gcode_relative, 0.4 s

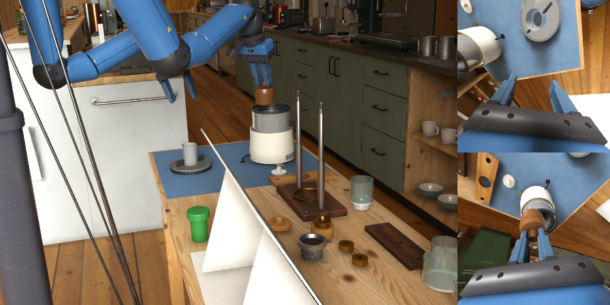R 614 -3 259, 33 13 -94, -37 93 0, 21. L 456 216 205, 34 0 -94, -60 77 -22, 67. Base. Camera -247 -1242 524, 48 82 -30, 85 -52 -5

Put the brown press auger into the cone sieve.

T1 G91 G1 X41.0 Y30.9 Z-10.3 A-0.4 B0.3 C1.3 S11.1
